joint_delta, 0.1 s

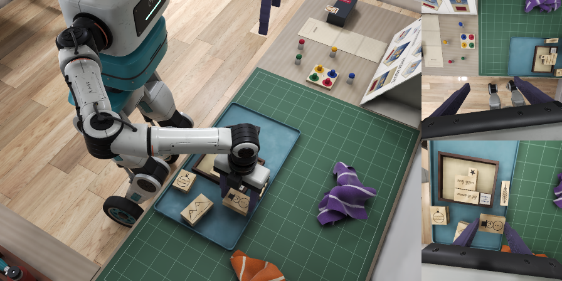R joints 93 51 -96 75 -87 87 -56, 543 -371 883, 0 0 -100, 98 -18 0, 70. L joints 128 21 -104 78 -56 98 -125, 470 102 1119, 0 0 -100, 0 -100 0, 128. Torso joints 321. Camera 667 -908 1865, -21 56 -80, 94 35 0

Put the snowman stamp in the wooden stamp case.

R519520510564503524429487
